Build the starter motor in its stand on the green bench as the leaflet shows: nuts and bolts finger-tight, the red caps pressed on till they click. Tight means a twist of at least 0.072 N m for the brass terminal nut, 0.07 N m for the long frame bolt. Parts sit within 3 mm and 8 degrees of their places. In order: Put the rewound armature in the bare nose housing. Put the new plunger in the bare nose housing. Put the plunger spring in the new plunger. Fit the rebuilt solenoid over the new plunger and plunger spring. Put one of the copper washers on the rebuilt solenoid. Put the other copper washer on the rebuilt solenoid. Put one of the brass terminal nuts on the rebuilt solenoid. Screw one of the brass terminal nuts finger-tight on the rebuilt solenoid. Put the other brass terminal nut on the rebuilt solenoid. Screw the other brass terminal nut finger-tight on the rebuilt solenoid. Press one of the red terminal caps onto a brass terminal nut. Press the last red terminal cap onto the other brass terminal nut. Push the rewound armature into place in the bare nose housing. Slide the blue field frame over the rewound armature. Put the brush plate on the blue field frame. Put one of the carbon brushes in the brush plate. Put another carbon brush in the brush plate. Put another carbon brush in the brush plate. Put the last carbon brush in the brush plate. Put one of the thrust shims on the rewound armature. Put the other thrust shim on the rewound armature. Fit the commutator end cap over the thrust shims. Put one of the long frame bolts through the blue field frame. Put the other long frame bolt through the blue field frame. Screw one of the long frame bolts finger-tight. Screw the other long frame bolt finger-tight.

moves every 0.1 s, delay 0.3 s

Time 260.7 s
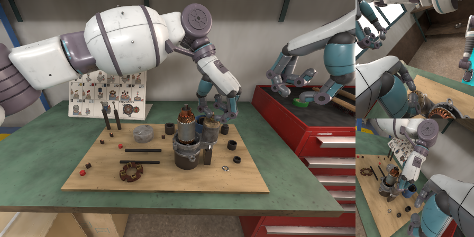C531 R558535326500600500449500586007t524539634i526578636m509554593e659503232 L524560347494600500421495562000t524457633i527429635m509446583e408524323

L500501500500497501500t500501500i500499500m500500502e498495499
L500501500501486500500e486492494
L499501500502471500500
L497501500503460500500t500501500i500498500e465480483
L498499500503455499500t500502500i499497500
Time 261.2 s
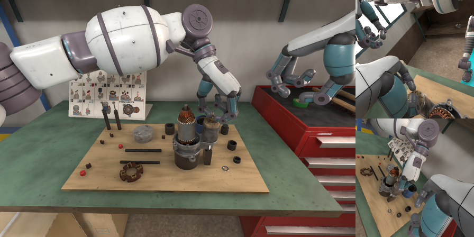C531 R558535326500600500449500586007t524539634i526578636m509554593e659503232 L524560347492600500417494556000t524458633i527428635m509446582e407523322

L498498500504455499500t500503500e471464478
L499499500504457499500t500501500
L499498500504459498500i500499500m500500503e487458479
L499499499504460498500
L499498499504465499500m500500506
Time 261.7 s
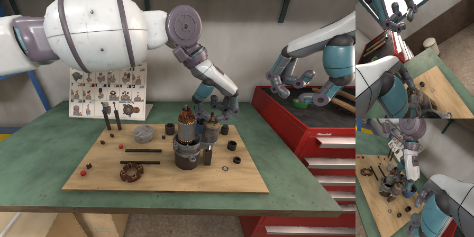C531 R559535326500600500449500586007t524539634i526578636m509554593e660503233 L523561347491600499402491485004t523460633i527425635m509446583e393509313

L500499499503478499500m500500506e504476491
Lm500500506
Lt501500500
hold
Lm500500501
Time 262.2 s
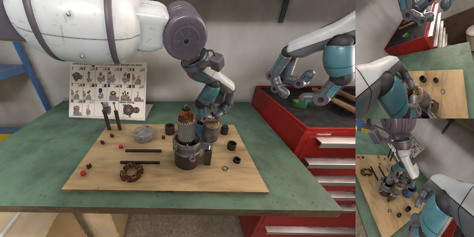C531 R558535327500600500449500586007t524539634i526578636m509554593e659503233 L522561347493600500419494441004t523460633i527424635m509446591e392495307

Lt500499500
L500499500500501500500t500495500i500504500
L500500500499503500500t500495500i501505500
L500500500499514500500t500496500
L501501500498527501500t500496500i500500499
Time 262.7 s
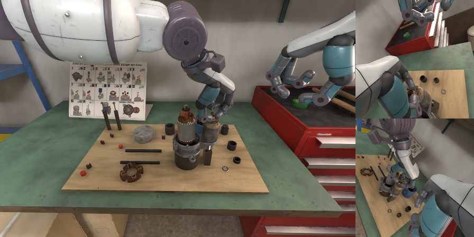C531 R558535327500600500449500586007t524539634i526578636m509554593e659503233 L522561347493600500419494442002t524458633i527425635m509446592e392495307

L500501501497537500500t500500499i500502499e501536515
L501502501496540500500t501497498i501505498m500500498
L502502501496542500500t501494496i501508497m500501496
L502502500496544501500t501493496i501508496e523536521
L502502499496545501500t501491496i501508497m500500496
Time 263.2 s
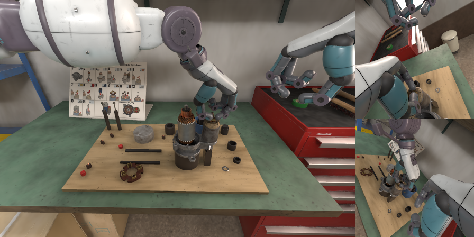C531 R559535326500600500449500586007t524539634i526578636m509554593e660503233 L523561347493600500401493485000t524456633i527427635m509446592e392508312

L502502499496546501500m500500496e538524520
L502502499496538501500m500500496
L502502499498521501500m500500496
L501502500499507501500
L500502500m500500496
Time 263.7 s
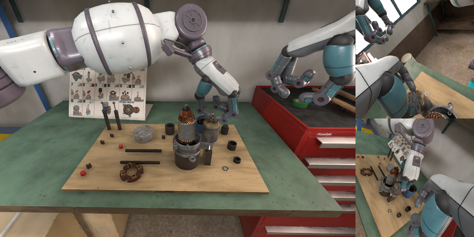C531 R558535326500600500449500586007t524539634i526578636m509554593e659503233 L523560347494600500418495557000t523456634i527429635m509446585e407522322

hold
hold
L501502500500498501500t501495497i501504498
L500502500501494501500t500499500i500501500m500500501
L499502500502481500500t500501500i500499500e483491493
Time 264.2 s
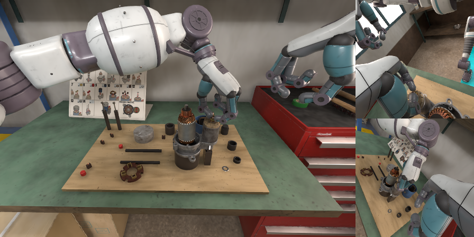C531 R558535326500600500449500586007t524539634i526578636m509554593e659503233 L524560347493600500422495562000t524456634i527429635m509446580e409523323

L499502500502467500500
L498501500503458500500t500502500i500498500m500500501e464476481
L497500500503455499500i500498500
L498498500504456499500t500503500i499497500e472463477
L498499500504457499500t500502500
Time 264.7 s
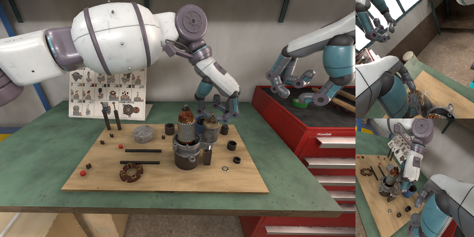C531 R559535326500600500449500586007t524539634i526578636m509554593e659503232 L523561347492600499404492527001t523458634i527428635m509446582e400518318

L499498500504458499500t500501500i499498500e489455478
L499499500504459498500
L499498499503468498500m500500503e503464485
L500499499502483499500t501499500m500500507
Li500501500
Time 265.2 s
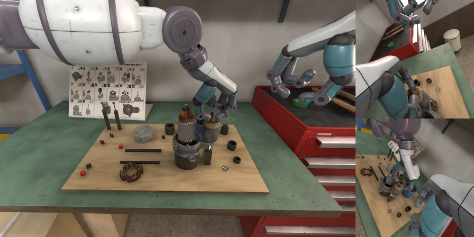C531 R559535326500600500449500586007t524539634i526578636m509554593e659503233 L522561347492600499411493454005t523460634i526424636m509446582e392498308

Lm500499506
Lm500499504
hold
Lt500498500i500502500m500500502
L500500500500501500500t500495500i501505500
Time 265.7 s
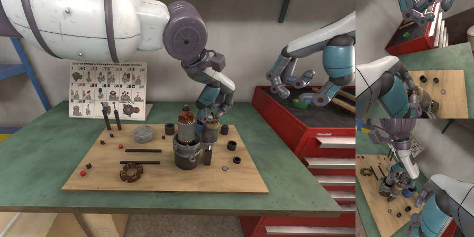C531 R558535326500600500449500586007t524539634i526578636m509554593e659503232 L522561347493600499419494441004t524459634i526425636m509446591e393493306

L500500500500505500500i501505500
L500501501499517500500t500496500i500502500
L500501500498530501500t500501499
L500502501497538501500t500498498i500504498m500500499
L501502500496540500500t500497498i501506497m500500496e508540519
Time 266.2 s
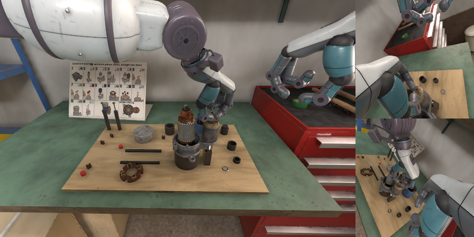C531 R558535327500600500449500586007t524539634i526578636m509554593e659503233 L523561347493600500414494450000t524455634i527428636m509446593e392496307

L502502500496542500500t500497499i501505498
L502502500496544500500t501497498m500500496e524535521
L502503499496546501500t501496498i501505498m500500496
L502503499496546501500t501495497m500500496e539527521
L502502499496535501500t501493497i501506497m500500497
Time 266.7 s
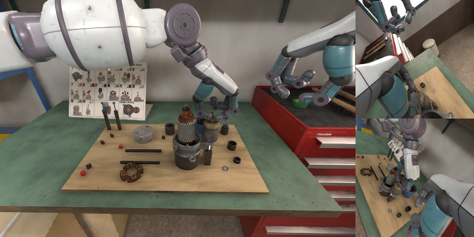C531 R558535326500600500449500586007t524539634i526578636m509554593e659503233 L523560347493600501402493518000t524456633i527428636m509446589e397515316

L501502499498518501500m500499497
L501502499499505501500
L500502500t502491496i501506497m500499497
hold
Lt502490496i501507497m500500497
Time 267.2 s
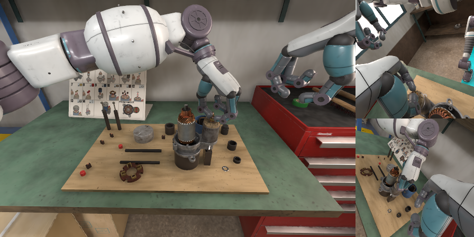C531 R558535326500600500449500586007t524539634i526578636m509554593e659503233 L524560347494600500422495562000t524457633i527429635m509445583e408523322

hold
L500502500500499501500t501495498i501503499m500500499
L501502500500497501500t500501500i500500499m500500502
L500502500501487500500i500499500m500500502e486493494
L499501500502472500500t500501500
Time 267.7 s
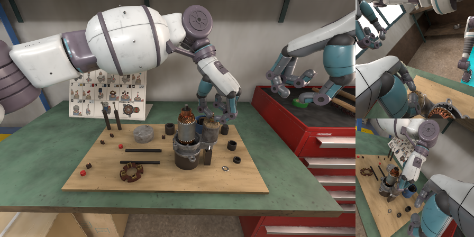C531 R558535326500600500449500586007t524539634i526578636m509554593e659503233 L524560347493600500421495562000t524457633i527429635m509445580e409523323

L498500500503461500500t500501500i500498500e465477482
L498499500504456499500t500502500i500498500
L498498500504455499500t500503500i499498500e470464477
L498499500504457499500t500501500
L499499500504458498500i499498500m500500502e487458478
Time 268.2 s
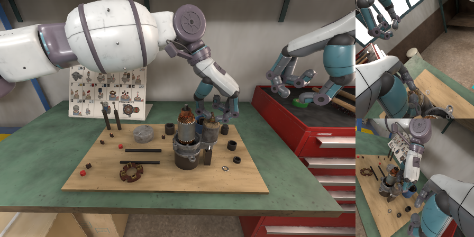C531 R559535326500600500449500586007t524539634i526578636m509554593e660503232 L523561347491600499402492517003t524459633i527427635m509445582e398514317

L499499500504459498500t500499500i500498500
L499498499504463499500i500499500m500500502e502458482
L500498499503477499500m500500502
Lm500501505
Lm500501506
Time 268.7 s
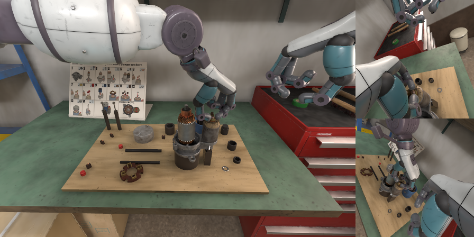C531 R559535326500600500449500586007t524539634i526578636m509554593e659503233 L522561347492600499415493448005t524460633i527424635m509445584e393495307

Lm500501506
Lm500500504
Lm499500503
L500500499500501500500t500496500i500504500
L500500500499502500500t500495500i500505500m500500501e500507503
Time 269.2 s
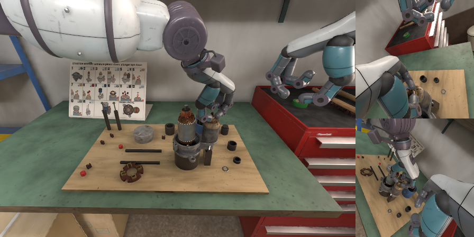C531 R558535327500600500449500586007t524539634i526578636m509554593e659503232 L522561347493600500419494441004t524460633i527425635m509446591e393492306

L500501501499510500500e495524509
L500501501498522500500t500496500i500500499
L500502501498531500500t500500499i500501499
L501501501497537500500t501497498i501504498m500500498
L502501500497540501500t501495496i501508497m500501496
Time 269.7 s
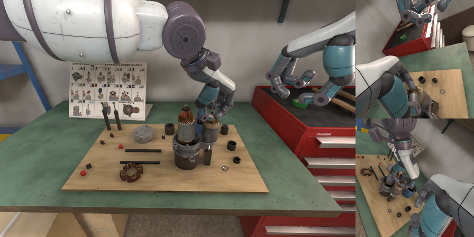C531 R558535327500600500449500586007t524539634i526578636m509554593e659503233 L522561347493600500411494454000t524456634i527427636m509446593e391500309

L502502500496543501500t501494497e520536520
L502502499496545501500t501493497i501508497m500500496
L502502499496546500500t502492496m500500496e536527521
L502502499496544500500m500500496
L502502499497530501500m500500496
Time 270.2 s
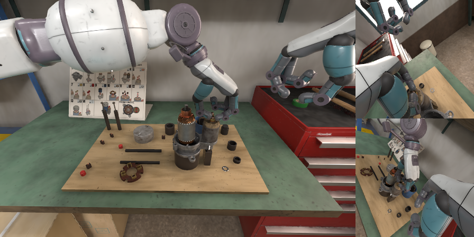C531 R558535326500600500449500586007t524539634i526578636m509554593e659503233 L523560347493600500403493523000t523456633i527428635m509447589e398518318

hold
Lm500500496
hold
Lt501493497i501506498m500500498
L500502499500499500500t500497499i500502499m500500501
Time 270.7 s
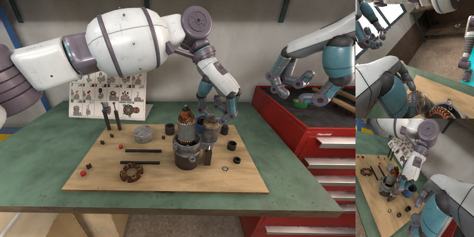C531 R558536327500600500449500586007t524539634i526578636m509554593e659503233 L524561347493600500421495561000t524457633i527429635m509446583e408525323

L500502499500496500500t500501500i500499500m500500502
L500502500501483500500e484491493
L499501501502468501500i500498500
L498499500503459500500t500501500i500498500
L498498500504456499500t500503500i499498500e466470479
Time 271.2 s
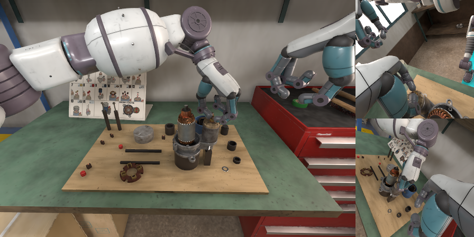C531 R558535326500600500449500586007t524539634i526578636m509554593e659503232 L524561347493600499416494554000t523458633i527429635m509446582e406523322

L498499500504456499500t500502500
L499498500504457499500i500498500m500500502
L499499499504458499500e488458479
L499499499504459498500t500499500i500499500
L499499499504467499500m500500504
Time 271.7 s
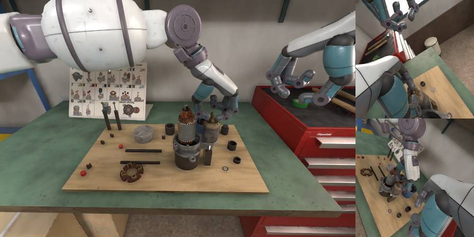C531 R559535327500600500449500586007t524539634i526578636m509554593e660503233 L523561347491600499402491483003t523460633i527426635m509446583e393509313

L500499500502482499500t501499500m500500506e503479492
Lm500499506
Lm500499504
L500501500501500500500
Lm500500502
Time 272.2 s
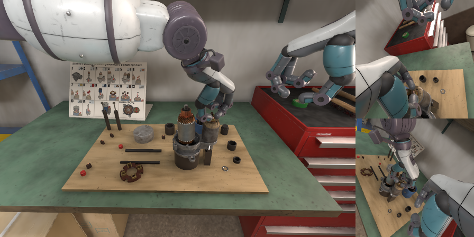C531 R558535327500600500449500586007t524539634i526578636m509554593e659503233 L522561348493600499419494441003t524459633i527425635m509446590e392495307

hold
Lt500497500i500503500
L500500500500502500500t500495500i500504500
L500500500499510500500i501504500
L500500500498523500500t500496500i501505500
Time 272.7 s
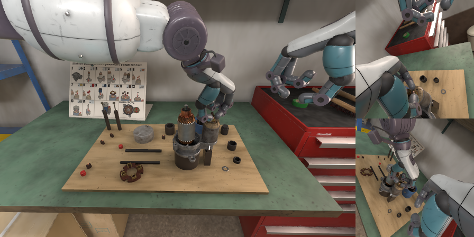C531 R558535327500600500449500586007t524539634i526578636m509554593e659503233 L522561347493600500419494441002t524458633i527425635m509446593e392494307

L500501501497534500500t500500499i500501499
L501502501497540500500t501497497i501504497m500500497
L501502501497542501500t501494496i501507496m500501496e512538519
L502502500496544501500t501493496
L502501499496545501500t501492497i501508497m500500496e531532522
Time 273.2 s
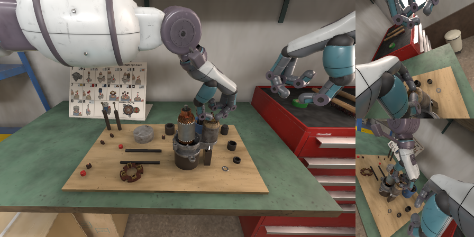C531 R558535326500600500449500586007t524539634i526578636m509554593e659503233 L523561347493600500402493480000t524456633i527428635m509446592e392507312

L502502499496546501500m500500496
L502502499496542501500m500500496e539519518
L502502500497526501500m500500496
L501502500498510501500
Lt501491496m500500496
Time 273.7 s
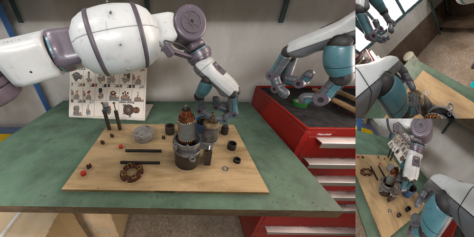C531 R558535327500600500449500586007t524539634i526578636m509554593e659503233 L523561347494600501416494554000t524457633i527429635m509446586e406523322

L500502500
Lt501494497i501505498m500500498
L501502500500498501500t500498499i500501499m500500501
L500502500501493501500t500501500i500499500m500500502
L499501500502480500500m500500502
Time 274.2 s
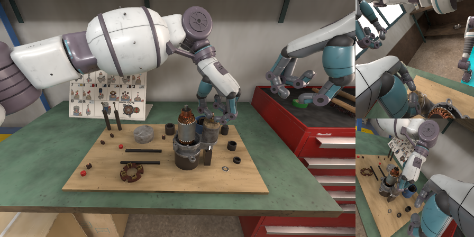C531 R558535327500600500449500586007t524539634i526578636m509554593e659503233 L524561347493600499422495562000t524457633i527429635m509446581e409524323

L498500501503466500500t500501500i500498500e470483486
L498500500503458500500t500502500i500498500
L498498500503455499500t500503500i499498500e468466478
L498498500504456498500t500501500i499498500
L498498500504457499500i500499500
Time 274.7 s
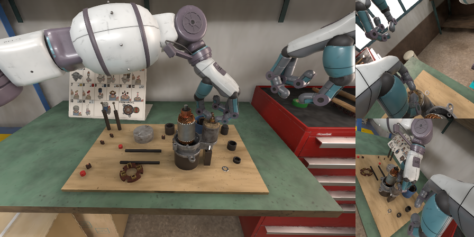C531 R559535326500600500449500586007t524539634i526578636m509554593e659503232 L523561347491600499404492525001t524458633i527427635m509446583e399517318

L499499499504459499500e491457479
L500499499504460499500i500499500m500500503
L500498499503470499500m500500504
L500499500502485499500m500500506
Lm500500505
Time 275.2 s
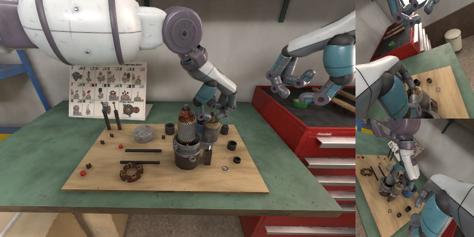C531 R559535326500600500449500586007t524539634i526578636m509554593e659503233 L522561347492600499412492453003t524459633i527425635m509446583e392497308

Lm500499505
hold
Lm500499502
Lt500498500i500502500m500500502
L500500500500501500500t500495500i500504501e500497499
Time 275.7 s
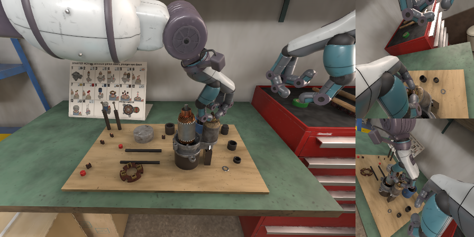C531 R558535326500600500449500586007t524539634i526578636m509554593e659503232 L522561347493600499419494442004t524459633i527424635m509446591e393494306

L500500500500506500500i500504500
L500500500499518500500t500496500i500505500
L500501500498531500500t500501500i500501500
L500502501497538500500t501500499i501503498m500500499
L501502501496541501500t501496497i501506496m500500496e508540519
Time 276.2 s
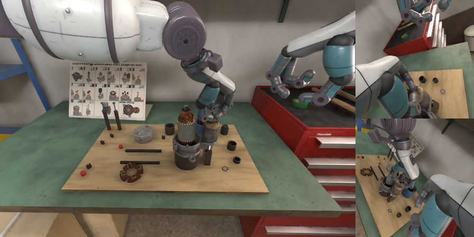C531 R558535327500600500449500586007t524539634i526578636m509554593e659503233 L522561347493600500413494451000t524455634i527427636m509446593e392496308

L502502500496542501500t501497498i501504498
L502502499496544501500m500500496e526536522
L502502499496545500500t501496498m500500496e534530522
L502502499496546501500t501495498i501505498m500500496
L502502499497534501500t501494497m500500496
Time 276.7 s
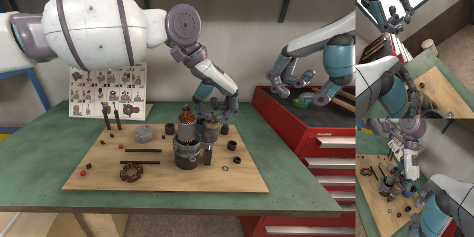C531 R558535326500600500449500586007t524539634i526578636m509554593e659503233 L523561347493600501402493520000t524456633i527428635m509446589e397515317

L502502499498516501500
Lt501492497i501505498m500499497
L499501500499500501500
L500501500t501491496i501506497m500499497
hold
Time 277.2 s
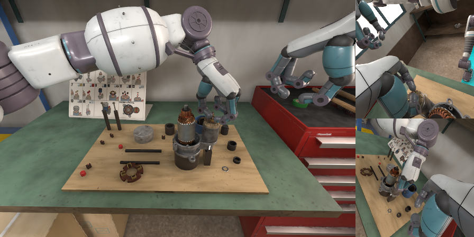C531 R558535327500600500449500586007t524539634i526578636m509554593e659503233 L524561347494600500422495562000t524457633i528429635m509445583e408523323

hold
L500501500500498500500m500500498
L500501500501495500500t500496498i500503499m500500499
L499501500502482501500t500501500i500499500m500500501e482490492
L499501500502467501500e471482486
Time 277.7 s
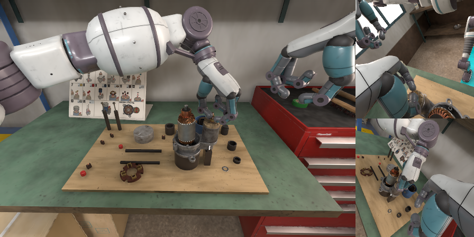C531 R558535327500600500449500586007t524539634i526578636m509554593e659503233 L524561347493600499421495561000t524457633i528429635m509444580e409523323

L498500500503458500500e465475481
L498499500504455499500t501502500i500499500e467468478
L498498500504456498500t501502500i500498500
L498499500504457498500t500502500e480460477
L499499500504459498500
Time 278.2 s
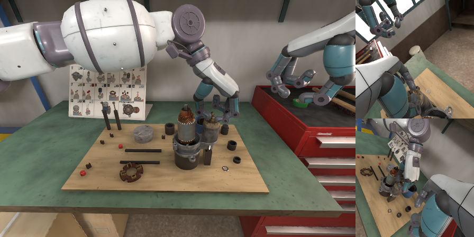C531 R559535326500600500449500586007t524539634i526578636m509554593e660503232 L523561347491600499401491511002t524458633i528427635m509444581e397513316

L499498500504460499500e499453479
L500499500503469499500
L500499500502483499500
Li499499500m500501504
Lm500501507
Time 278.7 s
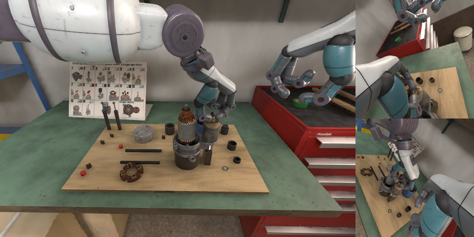C531 R558535326500600500449500586007t524539634i526578636m509554593e659503233 L522561347492600499417493445004t524460633i528425635m509444581e393493306

Lt500499500m500501509
Lt500499500
Lt500498500i500501500m499500505
L500500500500502500500t500495500i500504500
L500500500500505500500m500500502e497513505
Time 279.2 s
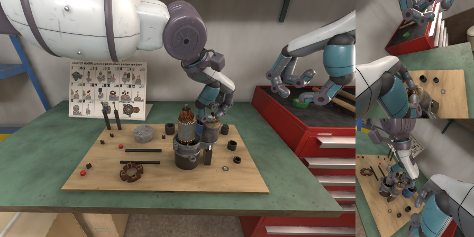C531 R558535326500600500449500586007t524539634i526578636m509554593e659503233 L522561347493600499419494441003t524459633i527425635m509446590e393492306

L500500500499515500500t500496500i501505500e494529511
L500501500498526501500t500501500i500499500
L500501501497534500500t500500499i500502499m500500499
L501501500497538500500t501496497i501505497m500500497
L502501500497541500500t501498498i501504498m500501496e514538519
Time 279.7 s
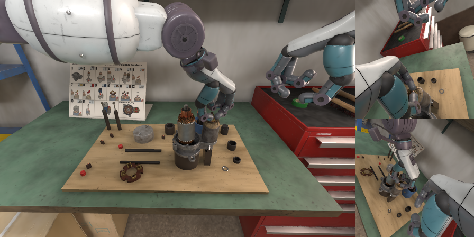C531 R558535326500600500449500586007t524539634i526578636m509554593e659503233 L523561347493600500409493459000t524455634i527427636m509446593e391501309

L502502499496543501500t501497499i501504498m500500496
L502502499496545501500i501505498m500500496e532530521
L502502499496546501500t500495498m500500496
L502501499496539501500m500500496e537517517
L502501499497522501500t501494497i501505498
